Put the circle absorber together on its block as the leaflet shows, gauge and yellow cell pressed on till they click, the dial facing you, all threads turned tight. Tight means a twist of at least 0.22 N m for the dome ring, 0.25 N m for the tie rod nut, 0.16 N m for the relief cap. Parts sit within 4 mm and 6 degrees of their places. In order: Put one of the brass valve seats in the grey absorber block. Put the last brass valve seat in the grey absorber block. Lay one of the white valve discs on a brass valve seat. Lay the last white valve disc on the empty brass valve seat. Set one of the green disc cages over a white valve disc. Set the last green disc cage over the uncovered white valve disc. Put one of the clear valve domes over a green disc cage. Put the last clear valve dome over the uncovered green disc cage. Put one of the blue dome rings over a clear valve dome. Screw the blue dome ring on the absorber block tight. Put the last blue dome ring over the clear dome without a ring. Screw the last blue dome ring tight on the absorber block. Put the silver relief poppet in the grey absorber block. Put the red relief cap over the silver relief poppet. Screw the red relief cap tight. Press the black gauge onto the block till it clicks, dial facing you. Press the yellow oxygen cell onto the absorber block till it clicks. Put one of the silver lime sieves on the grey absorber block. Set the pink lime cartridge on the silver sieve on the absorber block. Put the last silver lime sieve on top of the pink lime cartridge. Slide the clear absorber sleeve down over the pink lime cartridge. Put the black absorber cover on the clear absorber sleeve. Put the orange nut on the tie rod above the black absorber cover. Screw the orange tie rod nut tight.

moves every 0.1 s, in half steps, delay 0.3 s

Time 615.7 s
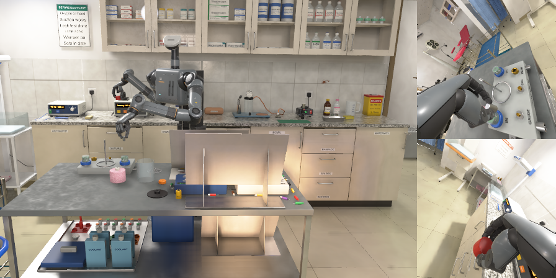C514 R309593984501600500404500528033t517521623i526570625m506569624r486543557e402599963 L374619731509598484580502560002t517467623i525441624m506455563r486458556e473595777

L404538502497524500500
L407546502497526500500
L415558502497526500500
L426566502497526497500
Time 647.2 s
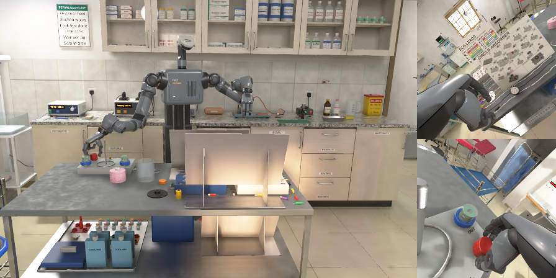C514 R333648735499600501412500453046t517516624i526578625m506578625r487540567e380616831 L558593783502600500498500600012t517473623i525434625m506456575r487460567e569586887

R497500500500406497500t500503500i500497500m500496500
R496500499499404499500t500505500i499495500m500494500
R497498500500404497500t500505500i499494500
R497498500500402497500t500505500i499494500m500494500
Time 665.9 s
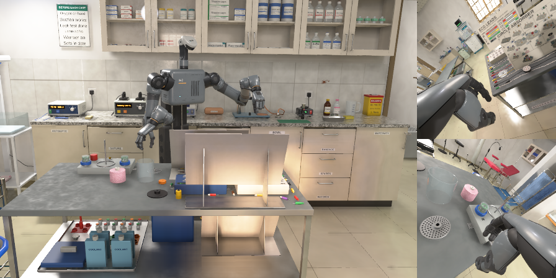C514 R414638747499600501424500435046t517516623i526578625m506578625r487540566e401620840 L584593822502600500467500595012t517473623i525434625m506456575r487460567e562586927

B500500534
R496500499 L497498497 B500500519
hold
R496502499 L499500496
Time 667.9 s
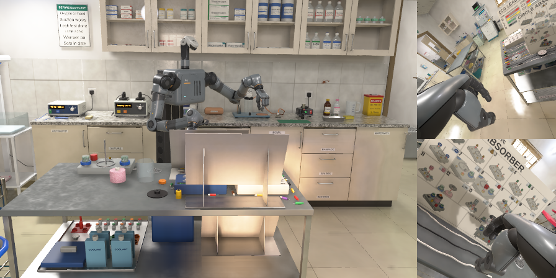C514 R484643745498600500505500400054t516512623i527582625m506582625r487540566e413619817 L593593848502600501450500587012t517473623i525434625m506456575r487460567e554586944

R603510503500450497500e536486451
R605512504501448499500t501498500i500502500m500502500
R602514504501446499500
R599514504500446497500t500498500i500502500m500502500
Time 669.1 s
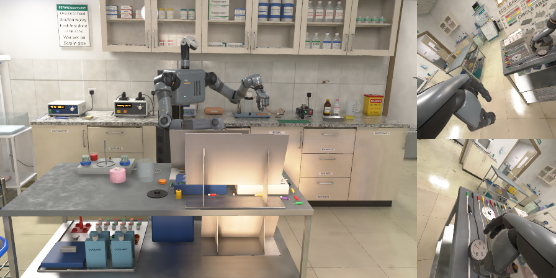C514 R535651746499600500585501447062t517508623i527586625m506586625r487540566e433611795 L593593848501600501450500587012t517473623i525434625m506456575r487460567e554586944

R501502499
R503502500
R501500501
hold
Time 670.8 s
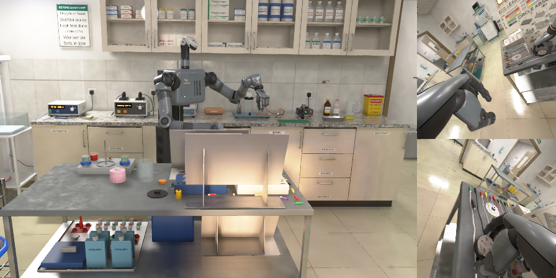C514 R535659746499600500584501446061t517508623i527585625m506586625r487540566e434611796 L593593848501600501450500587012t517473623i525434625m506456575r487460567e554586944

Rt500504500i500495500m500495500
Rt500504500i500495500m500495500
Rt500504500i500495500m500495500
Rt500499500i500500499m500495500
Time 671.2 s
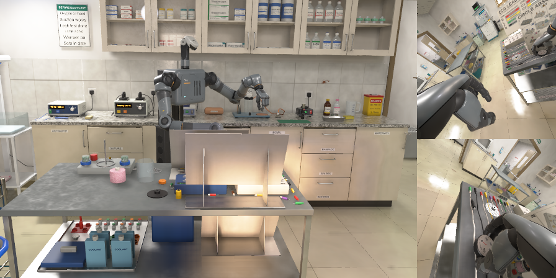C514 R535659746499600500584501446048t517515623i526579625m506579625r487540566e434611796 L593593848501600501450500587012t517473623i525434625m506456575r487460567e554586944

Rt500504500i500498500m500498500
Rt501512498i500495499m500496498r500500498
Rt502520497i499491499m500493498r500500497
Rt502520496i499490498m500492497
Rt502520496i499489498m500490497r500500497
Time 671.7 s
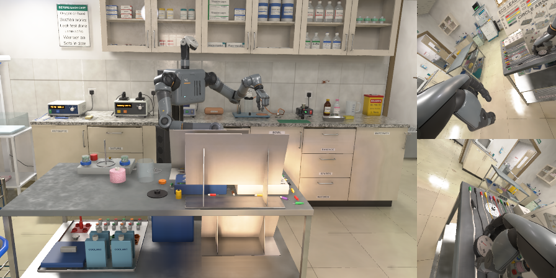C514 R535659746499600500584501446044t517516623i526577625m506576625r487540566e434611796 L593593848501600501450500587012t517473623i525434625m506456575r487460567e554586944

Rr500500497
Rm500490498
Rr500500497
hold
hold
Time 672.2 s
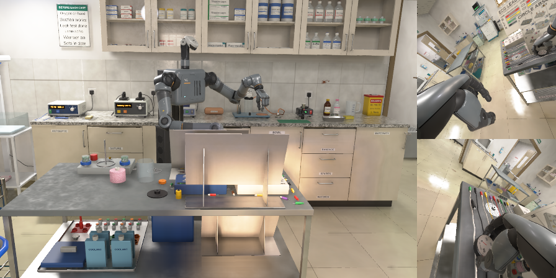C514 R535659746499600500584501446043t517517623i526577624m506575624r487540561e434611796 L593593848501600501450500587012t517473623i525434625m506456575r487460567e554586944

Rt501520496r500501498
hold
R499498501
Rr500501499
hold
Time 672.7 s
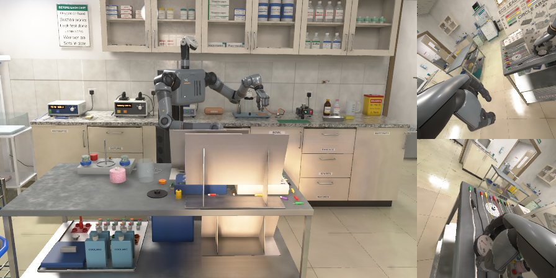C514 R535659746499600500584501446043t516517623i526576624m506575625r487541558e434611796 L593593848501600501450500587012t517473623i525434625m506456575r487460567e554586944

hold
R496480499
R489460500
R466444500500502500500
R441436496
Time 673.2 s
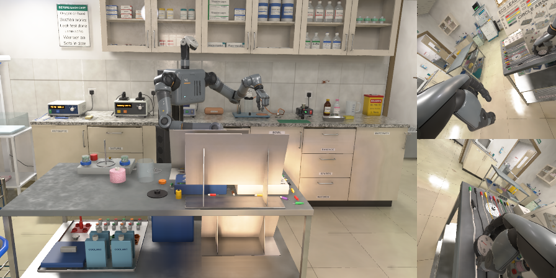C514 R535659746499600500584501446043t516517623i526576624m506575625r487542557e433611796 L593593848501600501450500587012t517473623i525434625m506456575r487460567e554586944

R422438495500502500500
R410446493
R404454493500502503500
R404460493
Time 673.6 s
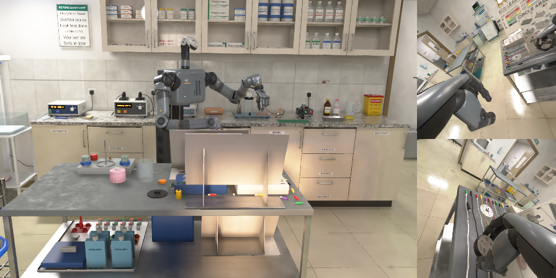C514 R526646746500600500584500445042t516517623i526576624m506575625r487542557e423612796 L593593848501600501450500587012t517473623i525434625m506456575r487460567e554586944

R401464493501502501500
R395468493
R395472493500502500500
R395476493
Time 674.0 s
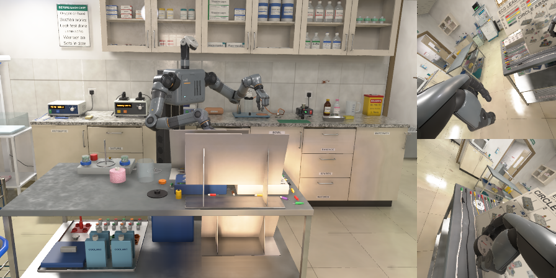C514 R505637744499600499583500444042t516517623i526576624m506575625r487542557e406611798 L593593848501600501450500587012t517473623i525434625m506456575r487460567e554586944

R395478493501502501500
R395480493501502501500
R394484492501502501500t503520496r500501499
R394486492501502501500
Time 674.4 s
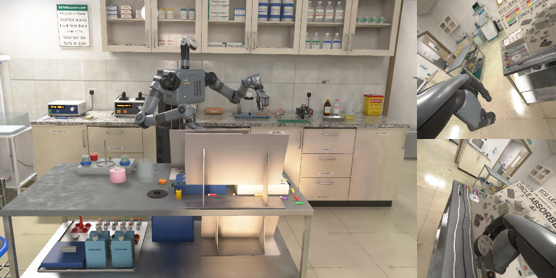C514 R482631743500600499582500443042t516517623i526576624m506575625r487542557e389607805 L593593848501600500450500587012t517473623i525434625m506456575r487460567e554586944

R394488494
R394490494500502500500
R395492493500504500500
R394494492
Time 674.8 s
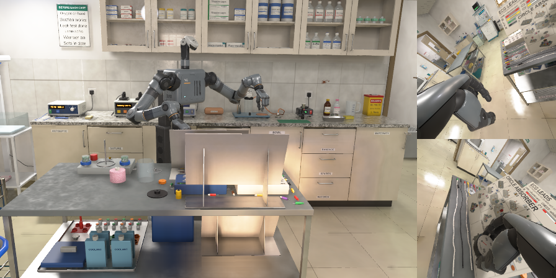C514 R459627741500600500582500442042t517517623i526576624m506575625r486543556e375601815 L593593848501600500450500587012t517473623i525434625m506456575r487460567e554586944

R394498492501502501500
R394500492
R395502493501502501500
R394506494499504501500
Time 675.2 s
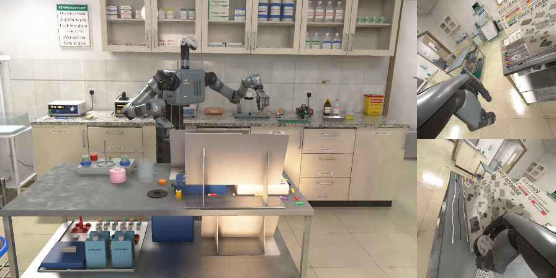C514 R436625740500600500581500441042t517517623i526576624m506575625r486543556e367596827 L593593848501600500450500587012t517473623i525434625m506456575r487460567e554586944

R395510493
R395514493501502501500
R397518492501502501500
R400526492
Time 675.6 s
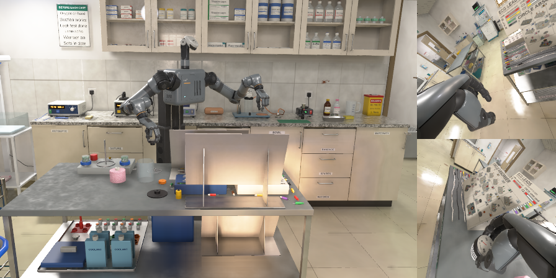C514 R415626738500600500580500439042t517517623i526576624m506575625r486543556e363593833 L593593848501600501450500587012t517473623i525434625m506456575r487460567e554586944

R404538493500502500500
R411546495501504501500
R432548496
R460544497500502500500
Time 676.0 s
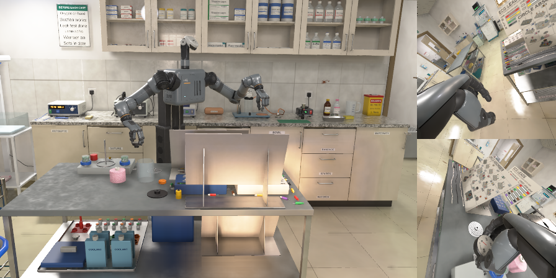C514 R389631737500600500579500438042t517517623i526576624m506575625r486543556e361590838 L593593848501600500450500587012t517473623i525434625m506456575r487460567e554586944

R483528500
hold
hold
hold
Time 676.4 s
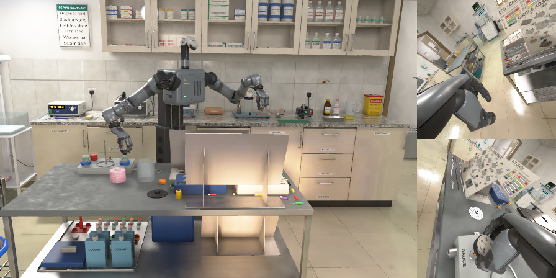C514 R376641736500600500577500437042t517517623i526576624m506575625r486543556e362591837 L593593848502600500450500587012t517473623i525434625m506456575r487460567e554586944

R500510500499498501500
R500518497
R500520497500498500500
R500516500
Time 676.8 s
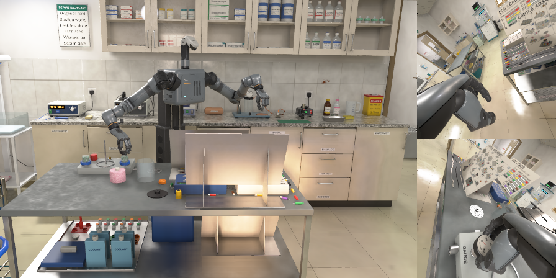C514 R376642736499600500578500437042t517517623i526576624m506575625r486543556e362591837 L593593848501600500450500587012t517473623i525434625m506456575r487460567e554586944

R501508501
hold
R500500500
hold
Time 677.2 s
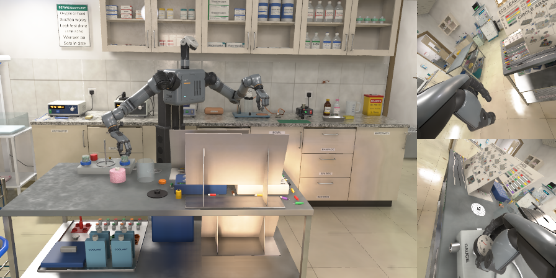C514 R376646736499600500579501438042t517517623i526577624m506575625r486543556e363592836 L593593848502600501450500587012t517473623i525434625m506456575r487460567e554586944

R500500500t501524495i499487498m500489497r500500501
R500506500t503536489i499481496m500483494
R500512500t503539487i498479495m500481493
R500512500t505540487i498478495m500480493
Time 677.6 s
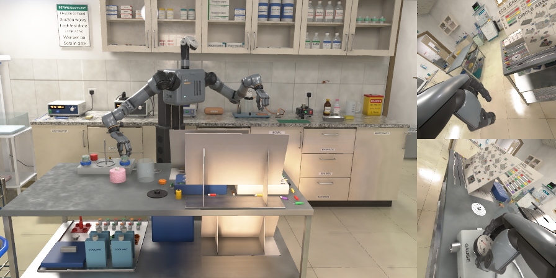C514 R376646736499600500578501438042t517517623i526576624m506575625r486543556e363592836 L593593848502600501450500587012t517473623i525434625m506456575r487460567e554586944

R500510500
R499514501
R499518501
R499522501
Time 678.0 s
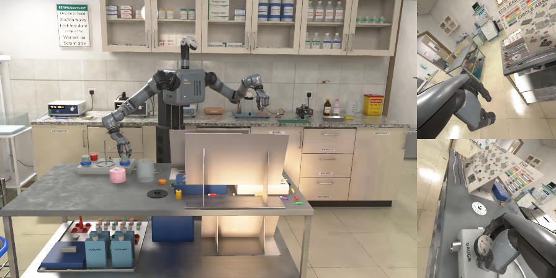C514 R377648736499600500578500438041t515518623i526576624m506575624r486543557e364593836 L593593848501600500450500587012t517473623i525434625m506456575r487460567e554586944

R499526501
R497526500
hold
hold
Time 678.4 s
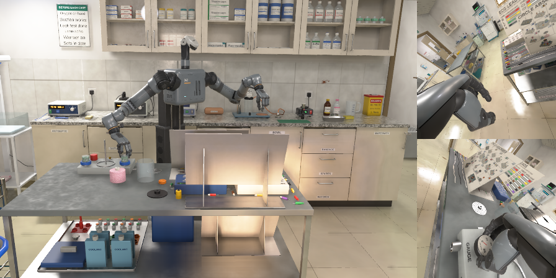C514 R377648736499600499578500438041t515518623i526576624m506575624r486543557e364593836 L593593848501600500450500587012t517473623i525434625m506456575r487460567e554586944

hold
R497518500
R499510501
R497502500
R499498501
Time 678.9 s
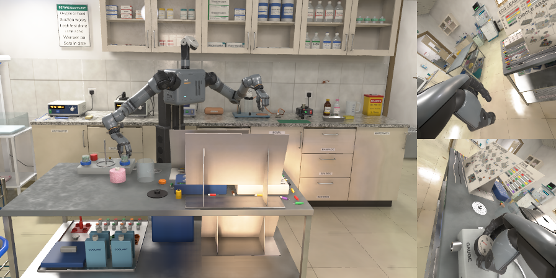C514 R377648736499600499578500438041t515518623i526576624m506575624r486543557e364593836 L593593848501600500450500587012t517473623i525434625m506456575r487460567e554586944

R499496501
hold
hold
Rt502521495i499489498m500489497
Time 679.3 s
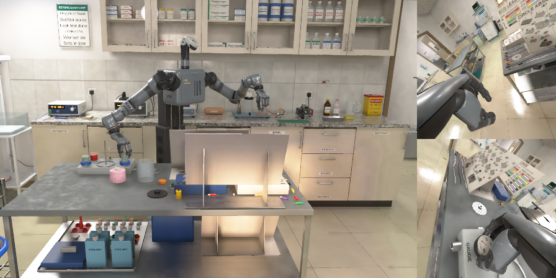C514 R377648736499600500579501438041t516518623i526576624m506575625r486543557e364593836 L593593848502600501450500587012t517473623i525434625m506456575r487460567e554586944

Rt500499500i500499500m500499500
R500498500i500501500m500501500
Rt500499500i500501500m500501500
Rt500499500i500502500m500502500
Rt500498500i500502500m500502500
Rt501492500i501509500m500508500r500499504
Rt501494500i501508500r500499505
Ri500504500m500504500r500499505
Rt501500500i500499500r500499505
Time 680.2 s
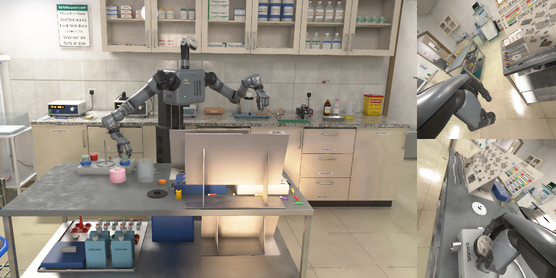C514 R376648736499600500578501438049t515514623i527580625m506579625r486543557e364593836 L593593848502600501450500587012t517473623i525434625m506456575r487460567e554586944

R500490500i500498500r500499504
R500470500r500499504
R496452501500510500500
R489442506500526500500
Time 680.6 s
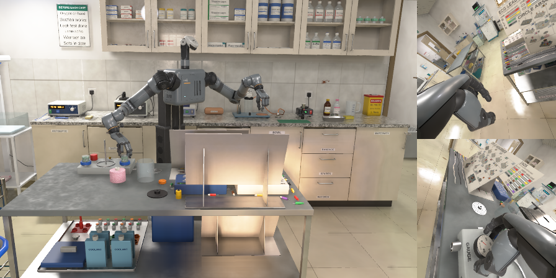C514 R376647736499600500578501438059t517509623i527585625m506584625r487541564e363592836 L593593848501600501450500587012t517473623i525434625m506456575r487460567e554586944

R477432511500542500500
R467422515500552500500
R456418518500556500500
R449420519500556500500e505498537
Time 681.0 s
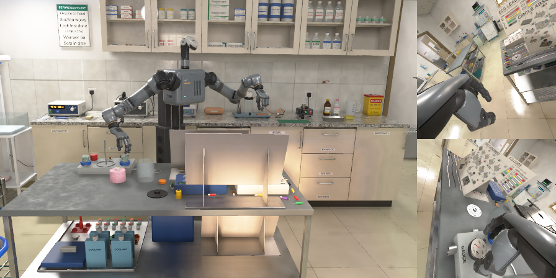C514 R375636736499600500569501428059t517509624i527584625m506584625r487540567e362590842 L593593848501600501450500587012t517473623i525434625m506456575r487460567e554586944

R445420520500558500500e519518523
R443420522500558500500e515516513
R442420523500558500500
R442420523500558500500
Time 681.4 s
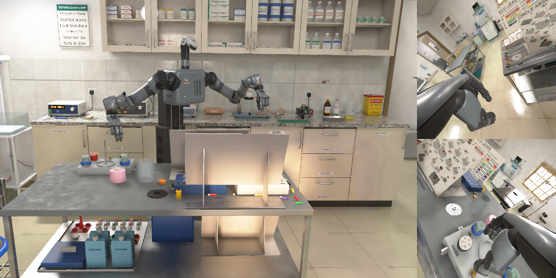C514 R364618740499600500533500406059t517509624i527584625m506584625r487540567e363590850 L593593848502600501450500587012t517473623i525434625m506456575r487460567e554586944

R447426521500552500500e494496491
R459438515500542500500e500510475
R474460508501528499500e502510476
R489482503503514500500
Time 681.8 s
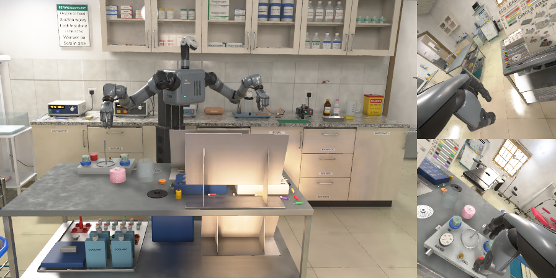C514 R353602745499600500494500400059t517509624i527584625m506584625r487540567e363589851 L593593848501600501450500587012t517473623i525434625m506456575r487460567e554586944

R497496500501504501500
R500502500
hold
hold
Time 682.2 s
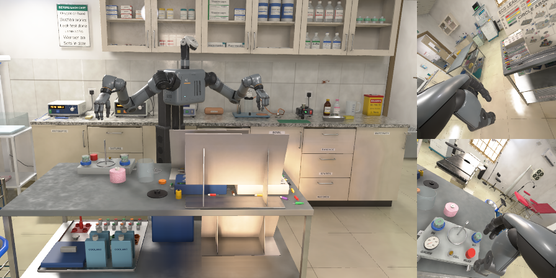C514 R347593747499600500471500404059t517509624i527584625m506584625r487540567e363591848 L593593848502600501450500587012t517473623i525434625m506456575r487460567e554586944

hold
R501502499
hold
hold
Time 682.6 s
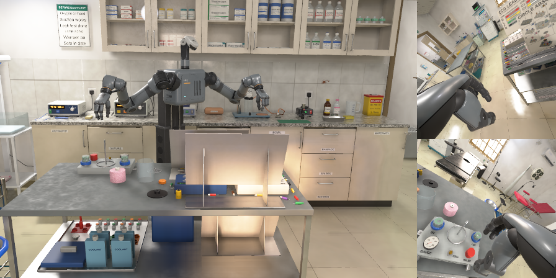C514 R347593747499600500472500404059t517509624i527584625m506584625r487540567e363591848 L593593848502600501450500587012t517473623i525434625m506456575r487460567e554586944

hold
R500496500 L500496500
R500482500e500482500 L500482500e500484500
R500466500e500466500 L500466500e500466500
R500454500e499458499 L500454500e501456499
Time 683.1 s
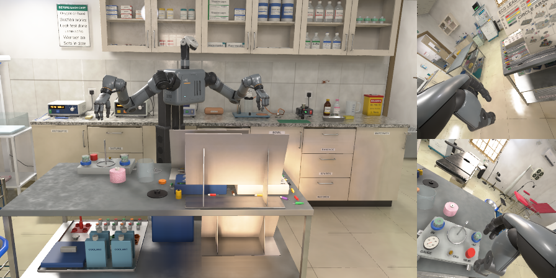C514 R347593747499600500472500404059t517509624i527584625m506584625r487540567e363591848 L593593848501600500450500587012t517473623i525434625m506456575r487460567e554586944

R499452501e497456497 L500452500e504456499
R500454500e499458499 L500454500e501458499
R500458500e500458500 L500456500e500458500
R500462500e501460501 L500462500e499460501
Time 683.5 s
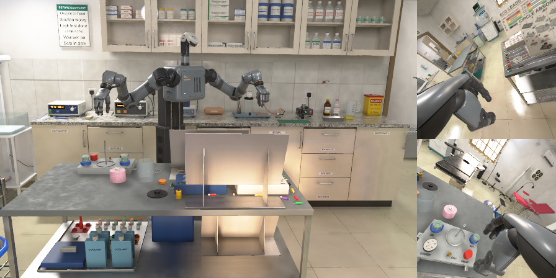C514 R347585747499600500472500404059t517509624i527584625m506584625r487540567e363584847 L593585848502600500450500587012t517473623i525434625m506456575r487460567e554580944

R500476500e506466506 L500474500e494466503
R500490500
hold
hold
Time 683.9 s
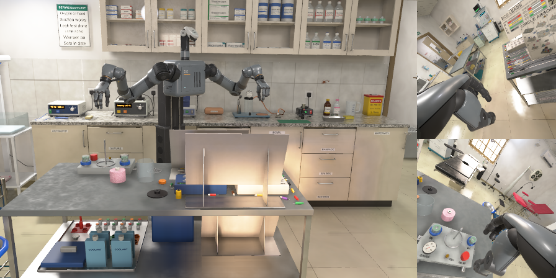C514 R347576747499600500472500404059t517509624i527584625m506584625r487540567e363575847 L593575848502600501450500587012t517473623i525434625m506456575r487460567e554571944

hold
hold
B501500501
B505500505
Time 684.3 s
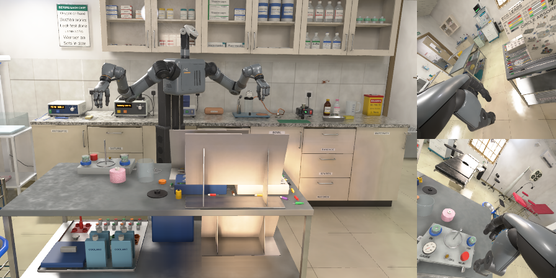C514 R347576747499600500472500404059t517509624i527584625m506584625r487540567e363573848 L593575848501600501450500587012t517473623i525434625m506456575r487460567e554569944

B512500513
B521500522
R509500494 L507504496 B529501530
R510500493 B536501538
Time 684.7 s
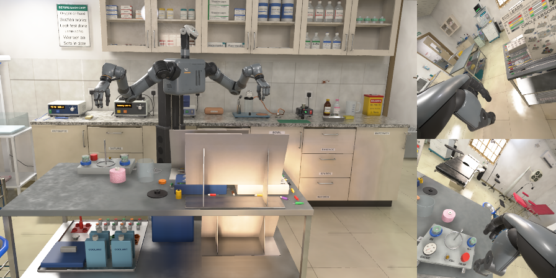C514 R349575746499600500472500404059t517509624i527584625m506584625r487540567e364573847 L594575848502600500450501586012t517473623i525434625m506456575r487460567e554569944

L507504499 B542502544
L504502501 B548502549
R503498500 B554503554
B559503559
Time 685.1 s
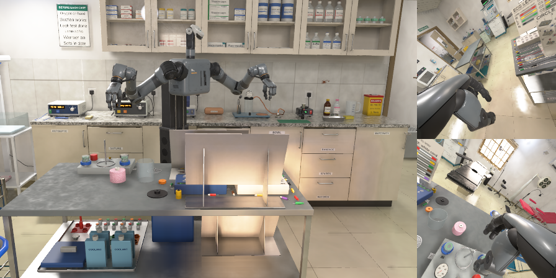C514 R379576724499600500484500401059t517509624i527584625m506584625r487540567e382573826 L610575855502600501440500580012t517473623i525434625m506456575r487460567e559569946

B563504563
B566504566
B568505568
B569505569
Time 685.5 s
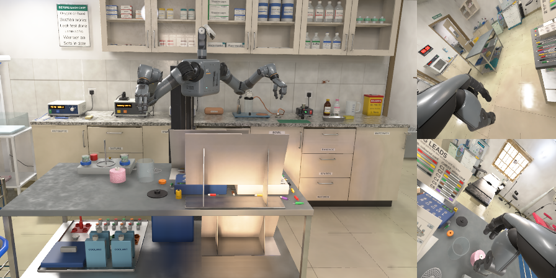C514 R429576698499600500502500400059t517509624i527584625m506584625r487540567e414573798 L632575868502600501426500568012t517473623i525434625m506456575r487460567e566569949

L498500507 B570505569
B569505568
R503498503500498500500 B567504567
B566504564
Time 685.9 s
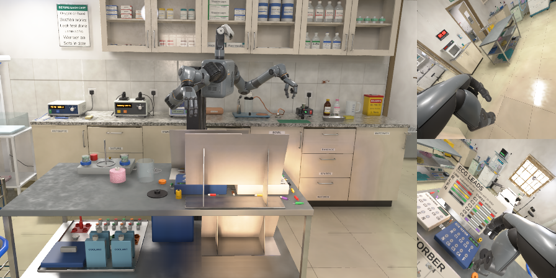C514 R486576681499600500521500402059t517509624i527584625m506584625r487540567e446573779 L653575887501600501415500553012t517473623i525434625m506456575r487460567e572569953

R497498503 B562504561
B558504559
B553503553
L497498500 B548503545
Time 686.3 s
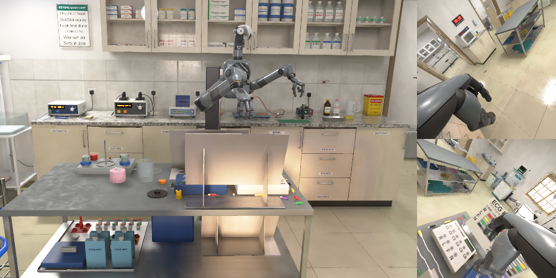C514 R559576675499600500544500410059t517509624i527584625m506584625r487540567e503573761 L674575914501600501405500532012t517473623i525434625m506456575r487460567e580569960

R493500501 B542502540
B535502534
R496500499 B526501526
R493498498 B519501518
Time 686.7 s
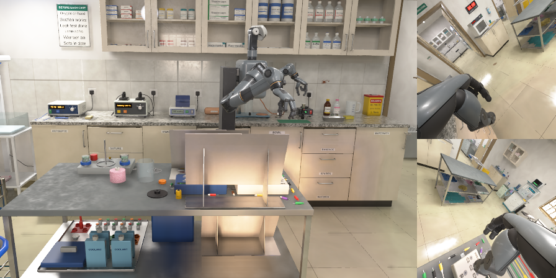C514 R606575681499600500557500418059t517509624i527584625m506584625r487540567e538573757 L684575935500600501401500517012t517473623i525434625m506456575r487460567e584569966

L493496498 B512501511
R492500497 L494496497
L497498497
hold
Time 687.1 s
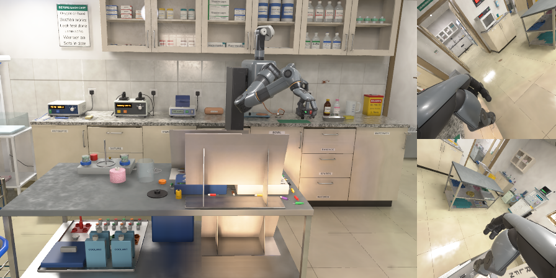C514 R625575685499600499562500421059t517509624i527584625m506584625r487540567e553573757 L688575944500600501401500511012t517473623i525434625m506456575r487460567e586569968

R497500500
R501500501500502500500
hold
hold
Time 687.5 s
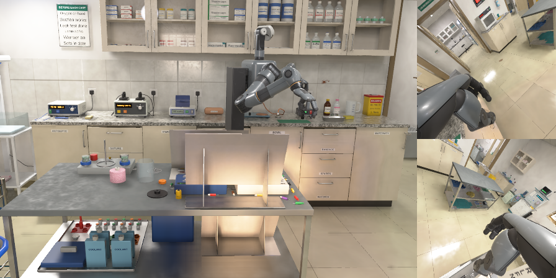C514 R624576685499600500562500421059t517509624i527584625m506584625r487540567e552573757 L687575943501600502401500511012t517473623i525434625m506456575r487460567e586569968

hold
hold
hold
B501500499
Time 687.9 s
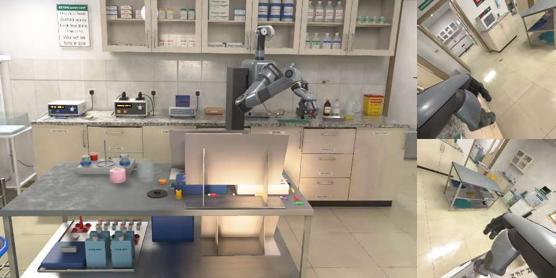C514 R625576685499600500561500421059t517509624i527584625m506584625r487540567e553573757 L687575944500600501401500511012t517473623i525434625m506456575r487460567e586569968

B504500495
B510500487
B516500476
L507502499 B523499464
